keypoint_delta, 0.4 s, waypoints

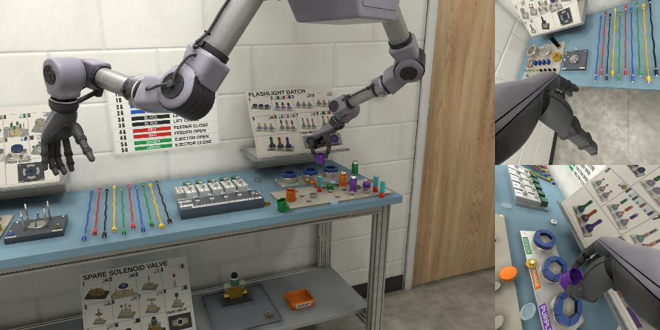R 291 433 1614, 0 100 0, -85 0 53, 17, tips 15 23 124, 22 66 125, 5 45 63, -12 42 56, -28 40 51. L -431 261 963, 32 93 -19, 78 -37 -51, 96, tips 15 12 123, 26 -105 124, 5 -106 125, -16 -106 122, -40 -102 103. Base. Camera 1402, -1 28 96, 100 3 0

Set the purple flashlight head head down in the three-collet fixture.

R546519517489501510512501491t502511498i499489497m500500500r500500500l500500500 L500500500 B500500500
